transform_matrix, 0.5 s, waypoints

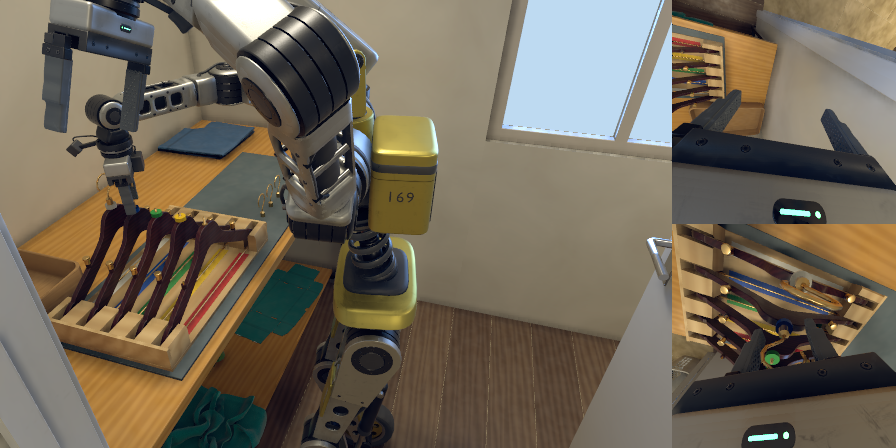R 521 -63 613, 0 0 -100, 36 -93 0, 55. L 302 305 958, 19 35 -92, 12 92 37, 110. Base. Camera -26 798 1166, 8 -83 -56, -99 -10 0
right matrix: 0.933 0.361 -0.001 0.521 0.361 -0.933 -0.003 -0.063 -0.002 0.002 -1.000 0.613; gripper: 0.055
left matrix: -0.975 0.122 0.186 0.302 0.182 0.919 0.350 0.305 -0.128 0.375 -0.918 0.958; gripper: 0.110
base: 0.000 0.000 0.000

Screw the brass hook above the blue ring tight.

right matrix: 0.720 0.694 0.000 0.521 0.694 -0.720 -0.004 -0.064 -0.003 0.002 -1.000 0.611; gripper: 0.001
left matrix: -0.975 0.122 0.186 0.301 0.182 0.919 0.349 0.306 -0.128 0.374 -0.918 0.957
